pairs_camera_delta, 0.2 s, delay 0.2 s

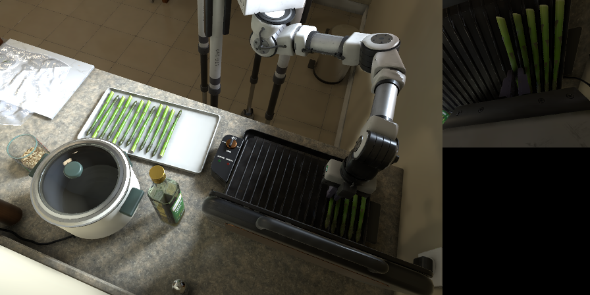R 299 125 793, -5 53 84, 94 32 -14, 9. Base. Camera 1756, 3 -49 -87

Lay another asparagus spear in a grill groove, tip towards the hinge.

position x=+2 y=+2 z=+0 rotation rx=-0.5 ry=+0.2 rz=-0.1 grip=-2 | base forward=+0 left=+0 turn_left=+0.0
